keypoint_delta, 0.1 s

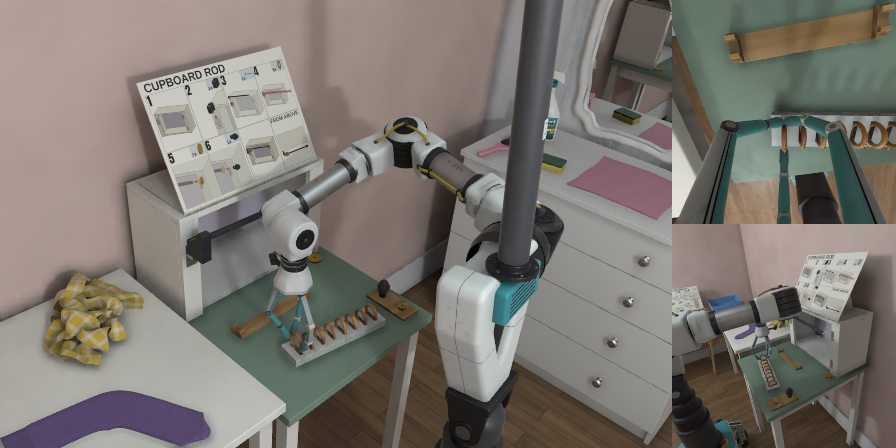R -33 1084 1189, 0 100 1, 99 0 13, 29, tips 0 -7 199, 6 3 200, -43 25 199. Base. Camera 1133, 4 54 84, 100 -7 0

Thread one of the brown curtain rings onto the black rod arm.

R509449507504498509474501507t500503499i495499498m508495499 B500500500
